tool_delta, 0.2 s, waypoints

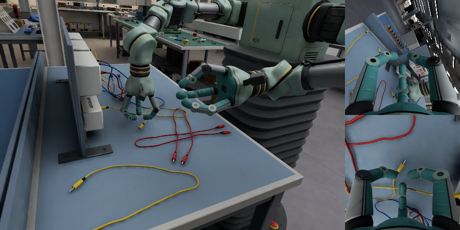R -83 348 644, 0 100 0, -95 0 30, 26, tips 0 -21 133, 18 10 133, -18 11 133. L 40 168 432, -95 10 -29, -10 -99 -3, 25, tips 0 21 147, 18 -10 146, -18 -10 146. Base. Camera 384, 4 46 89, 100 -8 0

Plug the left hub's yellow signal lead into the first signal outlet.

R513498523500500502501t500499500i500500500m499501500 L500500500500500500499i500500500m500500500 B500500500
